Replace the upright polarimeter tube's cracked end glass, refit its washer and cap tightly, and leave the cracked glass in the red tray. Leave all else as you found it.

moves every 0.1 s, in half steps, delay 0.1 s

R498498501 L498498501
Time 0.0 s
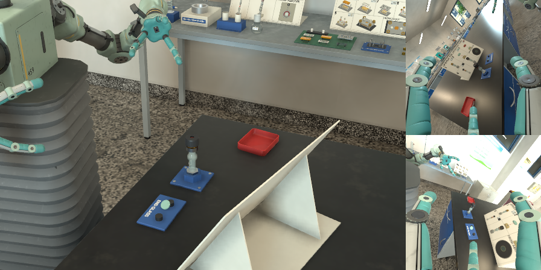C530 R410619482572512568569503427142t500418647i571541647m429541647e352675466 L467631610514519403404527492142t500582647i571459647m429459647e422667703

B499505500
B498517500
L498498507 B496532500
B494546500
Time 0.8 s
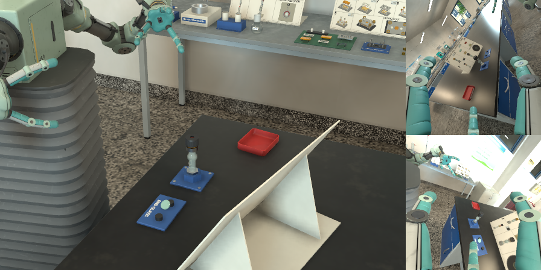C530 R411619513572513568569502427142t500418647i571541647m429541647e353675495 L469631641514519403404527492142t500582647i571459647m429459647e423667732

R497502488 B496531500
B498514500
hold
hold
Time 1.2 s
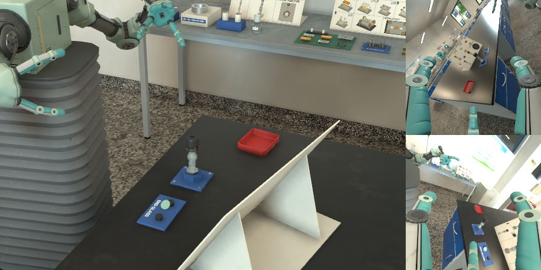C530 R412619520572512568569503427142t500418647i571541647m429541647e353675504 L469631648513519403404526492142t500582647i571459647m429459647e424667740

hold
hold
hold
hold
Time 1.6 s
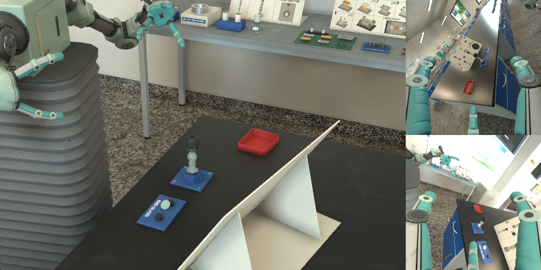C530 R411619520572512568569503427142t500418647i571541647m429541647e353675503 L469631648514519403404527492142t500582647i571459647m429459647e424667740

hold
hold
R504494501501502502500t500503500i497498500m503498500
R514488504500506506500t500512500i490494500m510494500
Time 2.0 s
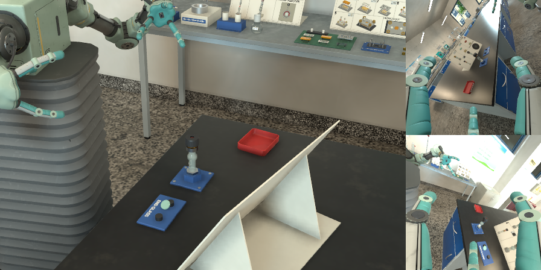C530 R412619520572512568569503427142t500419647i570540647m430540647e353675503 L469631648514520403404527492142t500582647i571459647m429459647e424667740

R532478509498512513500i490494500m510494500
R548470513497518518500t500510500i491495500m509495500
R566460518495526524500t500507499i491495499m509495499
R581454520496530530500t500506500i491495500m509495500
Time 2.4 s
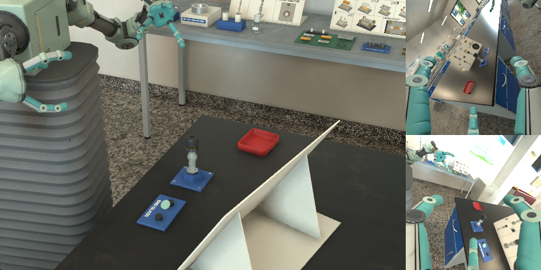C530 R419616521576520562562508422119t500432647i558533647m442533647e356670499 L469631648514519403404527492142t500582647i571459647m429459647e424667740

R592454523495534533500t500505500i491495500m510495500
R598462523495534535500t500506500i490494500m510494500e530384437
R603476524495536535500t500507500i490494500m510494500
R603488524495536535500t500508500i490494500m510494500
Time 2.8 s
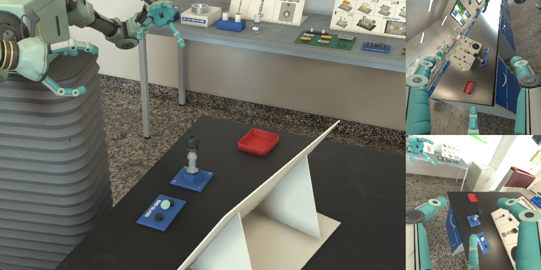C530 R434610524580537547544516412096t500440647i546527647m454527647e360652488 L469631648514519403404527492142t500582647i571459647m429459647e424667740

R592502523496534530500t500508500i490494500m510494500
R578510519495528526500t500508500i490494500m510494500e490370465
R567516516496526522500t500508500i490495500m509495500e469354473
R549520504497524520500t500508500i495497500m505497500e439334484
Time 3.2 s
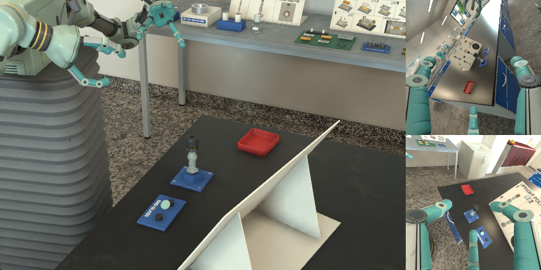C530 R449611527579551532526519405072t500450647i535520647m465520647e360630482 L469631648514519403404527492142t500582647i571459647m429459647e423667740

R539520505498520515500t500512500i496498500m504498500e429314498
R533520507500514513500t500512500e449324511
R533518513500510513500t500506499i490494498m510495498e480346516
R533518513500510513500t500502500i499499500m501500500e508372521
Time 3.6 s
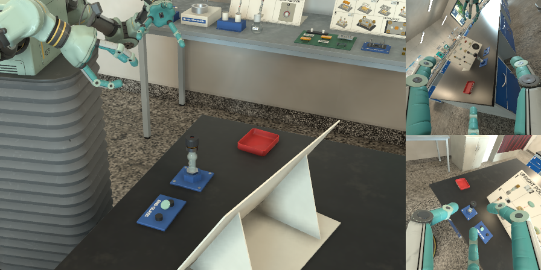C530 R455615528578559524515519403056t500462647i530518647m470518647e350603482 L468631648514519403404527492142t500582647i571459647m429459647e423667740

R537520512500512513500t500502500e524382524
R548534513499518519500e552370535
R561548516497526526500e589356549
R573564521495530533500i501501500m499500500e624360560
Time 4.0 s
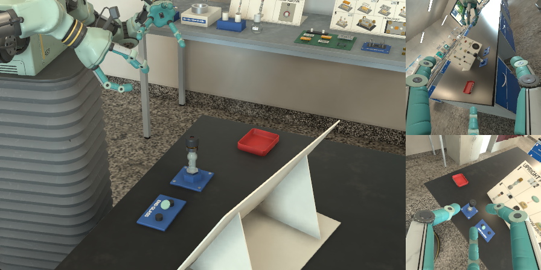C530 R462620529573566516504520402055t500464647i531517647m469518647e356582487 L469631647514520403404527492142t500582647i571459647m429459647e424667740

R577572521495534535500
R573578522495534535500
R568578520495534533500
R561574518496532530500
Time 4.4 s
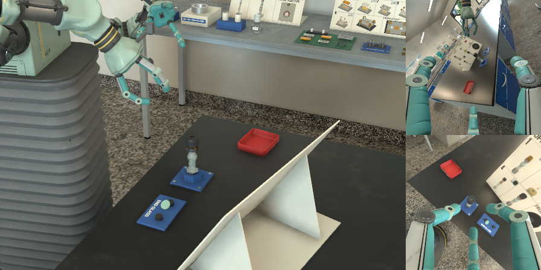C530 R474633532560580501482515403056t500464647i531518647m469518647e379565498 L469631648514519403404527492142t500582647i571459647m429459647e424667740

R554570514496528528500e631484558
R548560513497524524500e615508544
R540554509496522522500e598524530
R533542507497518518500e579530523
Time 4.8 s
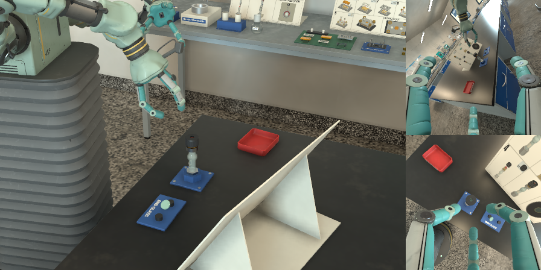C530 R482644534547588491466509406056t500464647i531518647m469518647e398564506 L469631648514519403404527492142t500582647i571459647m429459647e423667740

R526534505498514515500e564528519
R518524505
R511516503
R505508503
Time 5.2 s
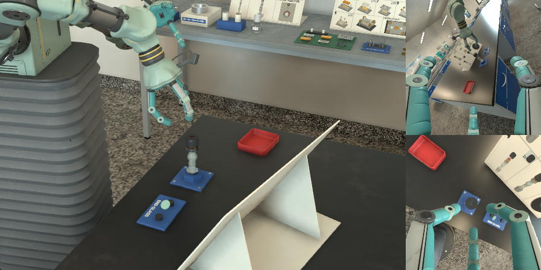C530 R486649534540591488460506409056t500464647i531518647m469518647e406567509 L469631648514519403404527492142t500582647i571459647m429459647e423667740

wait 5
R496496499
hold
hold
hold
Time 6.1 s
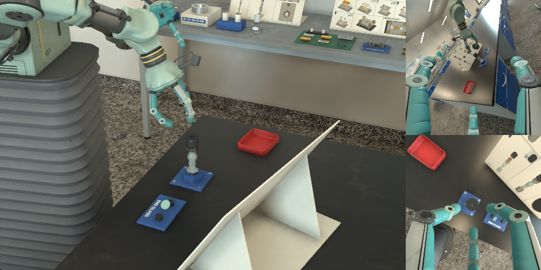C530 R486650534540591488460506409056t500464647i531518647m469518647e406567509 L469631648514519403404527492142t500582647i571459647m429459647e423667740

hold
R498496499500502500500
R493492492499504498500
R489484476501506496500
R479472458502510493500
R471460437505516488500
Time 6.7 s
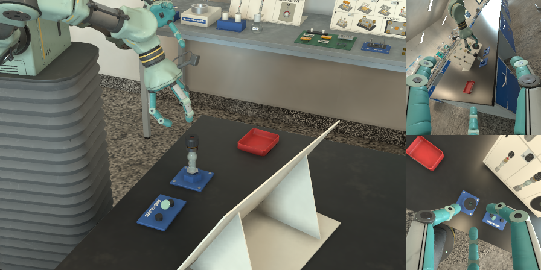C530 R485648532542590487457507410056t500464647i531518647m469518647e403567507 L469631648514519403404527492142t500582647i571459647m429459647e423667740

R461452422506522486500
R452448412508526483500
R442448407511528480500
R433452407514530477500e381526443
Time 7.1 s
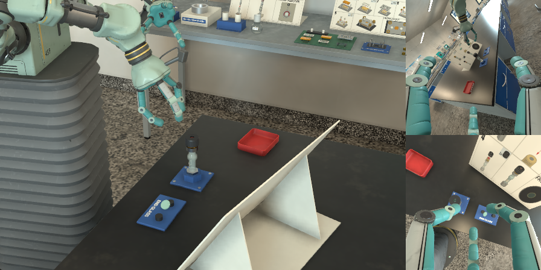C530 R479640518548587485447515416056t500464647i531518647m469518647e389568500 L469631648514519403404527492142t500582647i571459647m429459647e423667740

R426460411520530475500e375542443
R426468424524530474500e376558445
R428480440528526473500e381578447
R436490458530524475500e392594452
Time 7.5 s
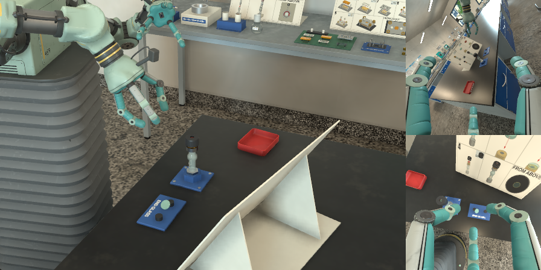C530 R468634505557581487438533429056t500464647i531518647m469518647e368576490 L469631648514519403404527492142t500582647i571459647m429459647e423667740

R446500480534518473500e407608458
R458506500536514473500e427622465
R473510520536508473500e444626471
R485510536534504473500
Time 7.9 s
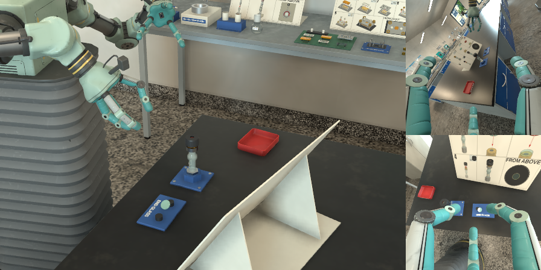C530 R461635503568573497439554443056t500464647i531518647m469518647e354595483 L469631648514519403404527492142t500582647i571459647m429459647e424667740

R497506549533500476500
R504502557529498477500
R509498560525494480500e511588495
R510494557522492483500e516576497
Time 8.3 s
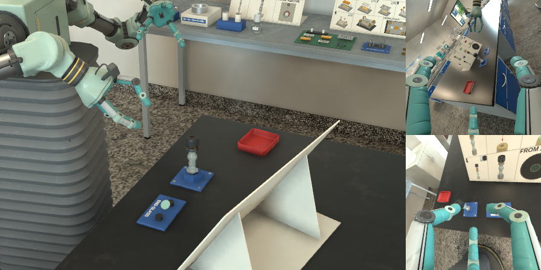C530 R462636512577564509447571453056t500464647i531518647m469518647e353614481 L469631648514520403404527492142t500582647i571459647m429459647e423667740

R509492552518492484500e521562502
R507492544513494488500e521550502
R503494530508496491500
R501494516
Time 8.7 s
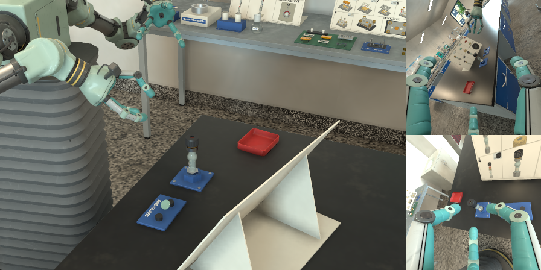C530 R464635519581557517454578458056t500464647i531518647m469518647e355623481 L469631648514519403404527492142t500582647i571459647m429459647e424667740

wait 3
R496498501
hold
hold
R498500499502500501500
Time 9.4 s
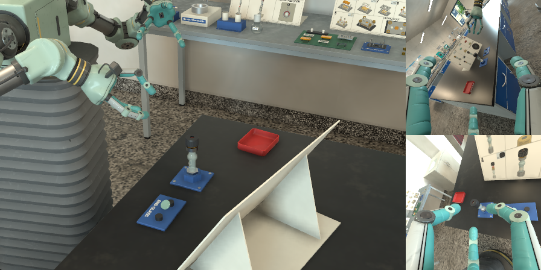C530 R464635520581556517455579458056t500464647i531518647m469518647e356623481 L469631648514519403404527492142t500582647i571459647m429459647e423667740

R498504499505504503500
R500510494508508506500
R502516493511512509500
R505522490516514512500
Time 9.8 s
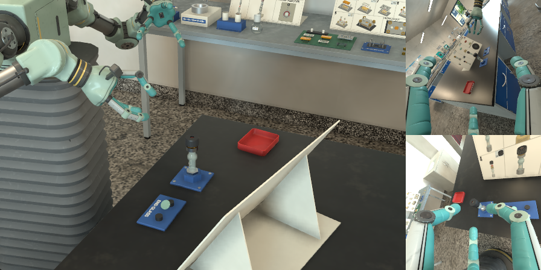C530 R464636519580558517451579463056t500464647i531518647m469518647e357625481 L469631648514519403404527492142t500582647i571459647m429459647e423667740

R508526491519518515500
R512530492522520519500e538530503
R516534497523524522500e547528503
R519536501524526524500e556524505
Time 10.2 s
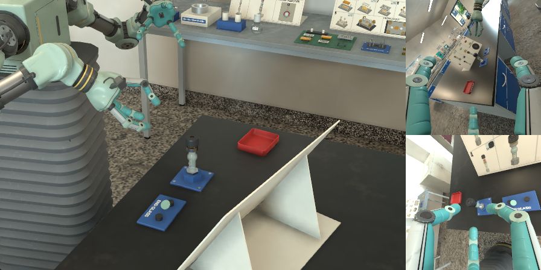C530 R466641518576563516440577477056t500464647i531518647m469518647e362629482 L469631648514519403404527492142t500582647i571459647m429459647e423667740

R521536507524526526500e562522507
R524532512522526527500e569516507
R525528516521528529500e576510509
R527522521519528530500e580500510
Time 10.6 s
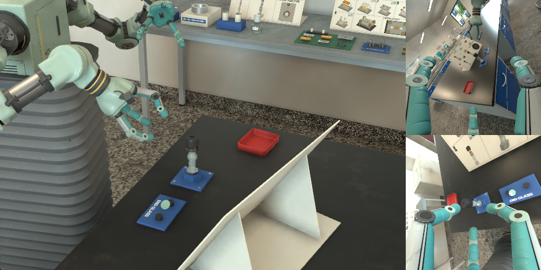C530 R470648519568572514427569496056t500464647i531518647m469518647e371631483 L469631648514519403404527492142t500582647i571459647m429459647e423667740

R526516524515528529500e583496513
R526508524510528528500e583482513
R521502523507528525500e577478515
R520496519505528524500e571472515
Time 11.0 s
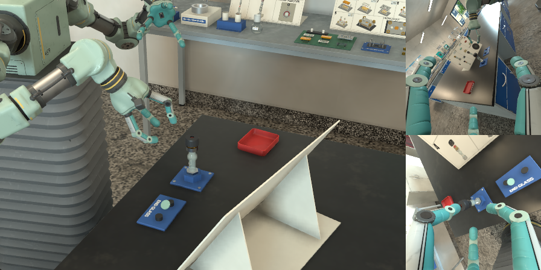C530 R474650522557581510418556513056t500464647i531518647m469518647e384629485 L469631648514519403404527492142t500582647i571459647m429459647e424667740

R518492518502526520500e565466515
R515488514499524519500e561464516
R510486512498522515500e553468516
R507486508497520511500e541470513
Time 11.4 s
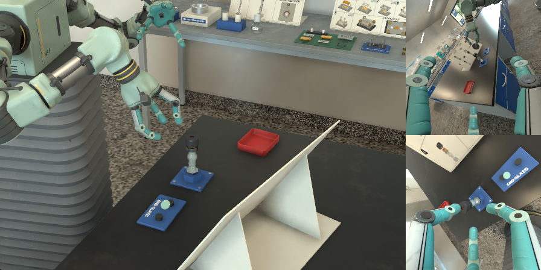C530 R477649525549587503415547525056t500464647i531518647m469518647e393624487 L469631648514519403404527492142t500582647i571459647m429459647e423667740

R504486505496516509500e535474513
R503490503498512507500e526480509
hold
hold
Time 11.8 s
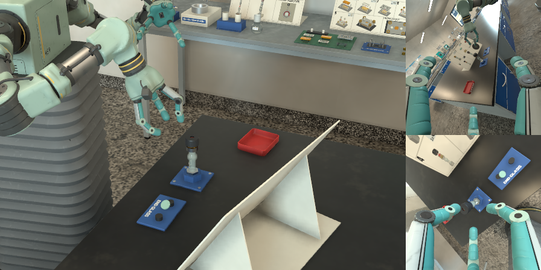C530 R478648525545589498415543531056t500464647i531518647m469518647e397620488 L469631648514519403404527492142t500582647i571459647m429459647e423667740

hold
hold
R503500503499502504500t500502499i498498499m502499499
R510502505501506510500t500507498i490494497m510494497
R524506512504512522500t500502499i496498499m504498499
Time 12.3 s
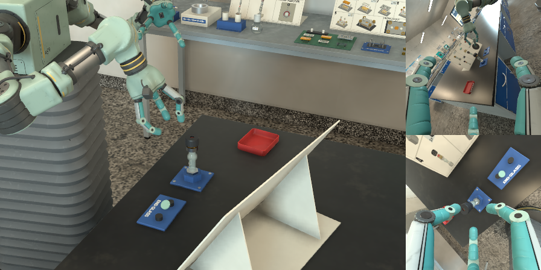C530 R478648525543590498415541532051t500466646i529516646m471517646e399620489 L469631648514519403404527492142t500582647i571459647m429459647e423667740

R534510517505518530500t500508498i490494497m510494497
R542512521507522538500t500498502i503502502m496502502
R545514525506524542500
R547516524508526543500t500496502
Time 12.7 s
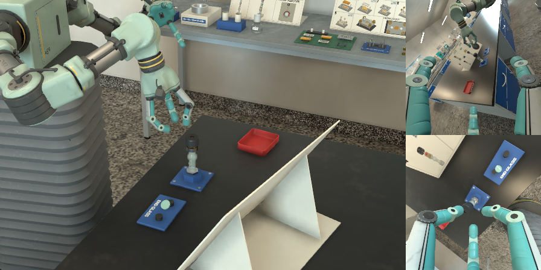C530 R484651528525597497413524543045t500468646i526515646m474515646e411616496 L469631648514519403404527492142t500582647i571459647m429459647e423667740

R544520523508524541500
R539528520506520536500
R534536517504516528500
R525540514
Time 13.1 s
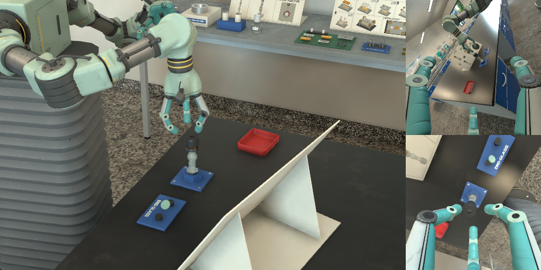C530 R490655532504600499416503553050t500467647i528516647m471516647e424613506 L469631648514519403404527492142t500582647i571459647m429459647e423667740

R515542508
R507540504501502502500
R502534501t500505500i496498500m504498500
R498526501t500506500i495497500m505497500
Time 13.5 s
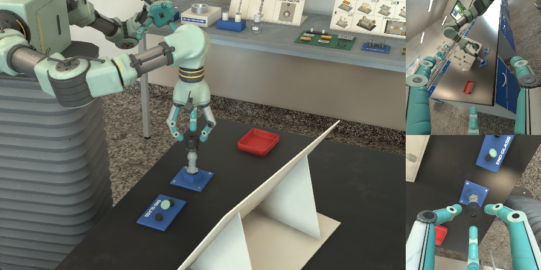C530 R493662533500600500417500555049t500468647i528516647m472516647e427616509 L469631648514519403404527492142t500582647i571459647m429459647e423667740

R498516501t500506500
Rt500506500i495497500m505497500
Rt500506500i495497500m505497500
Rt500506500i495497500m505497500
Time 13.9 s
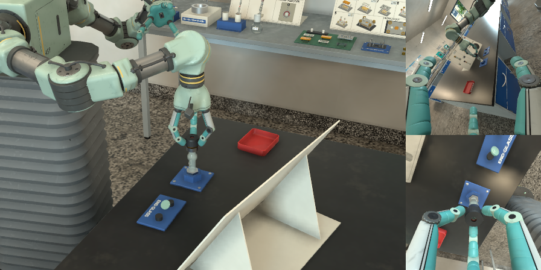C530 R493665533500600500417500555034t500476647i522513647m477513647e427618509 L469631648514519403404527492142t500582647i571459647m429459647e423667740

Rt500506500i497499500m501499500
Rt500504499i495497498m505497498
Rt500510495i486492493m514492493
R498500499500476500500t500515492i479487488m522487488
R496498499500432500500t500517491i477486487m524487487
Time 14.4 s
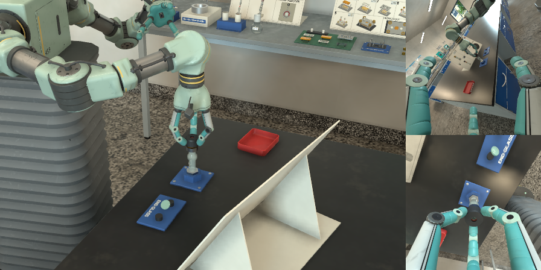C530 R493665533500600500417500555030t500479647i520512647m479512647e427618509 L469631648514519403404527492142t500582647i571459647m429459647e423667740

R496496499500392500500m523487488
R496496499500366500500
R498496499500358500500i478487488m523488488e503478503
R498496499500354500500
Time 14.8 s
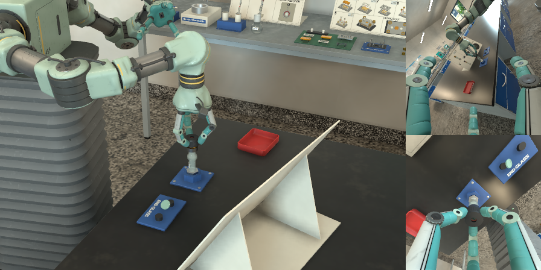C530 R493665533500600500400500503029t500479646i519511646m479511646e427614509 L469631648514519403404527492142t500582647i571459647m429459647e423667740

R498496499500354500500
R498496499500354500500
R498496499500354500500
R498496499500354500500
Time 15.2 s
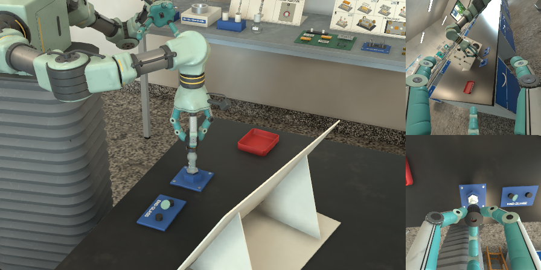C530 R493665533500600500429500430029t500479646i520511646m479511646e426610509 L469631648514519403404527492142t500582647i571459647m429459647e423667740

R498498499500352500500
R498498499500352500500e504488505
R496498499500352500500
R498498499500354500500
